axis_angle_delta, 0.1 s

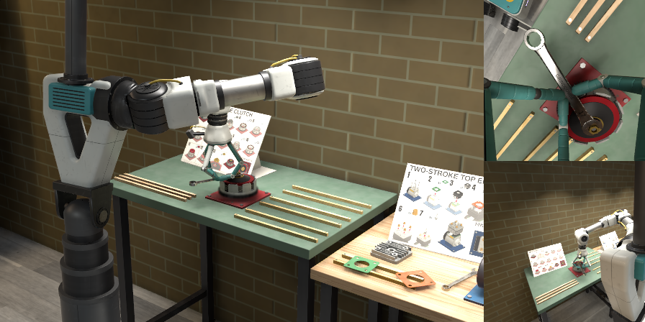R 426 -170 52, 1 1 -100, 100 -2 1, 8, tips 0 -6 167, 17 9 168, -6 2 168. Camera -1306 -1213 827, 83 46 -32, 48 -88 -1

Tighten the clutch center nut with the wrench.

position: 0.6 1.1 0.1; rotation: 0.01 0.01 -1.00 6.4; gripper: 0.0; thumb: 0.0 0.4 -0.2; index: -0.5 -0.2 -0.2; middle: 0.5 -0.1 -0.3
